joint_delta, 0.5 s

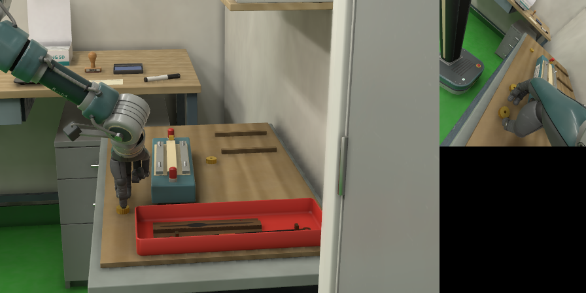R joints 39 78 -73 81 127 -61 -110, 371 -396 45, 0 0 -100, -1 100 0, 34, tips 15 22 124, 24 71 125, 6 71 125, -10 40 66, -21 39 60. Torso joints 793. Base. Camera 415 -1785 623, 10 94 -32, 99 -11 0

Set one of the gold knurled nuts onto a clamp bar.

R488487499480504505483501t500500500i500500500m500500500r500500500l500500500 B500500500
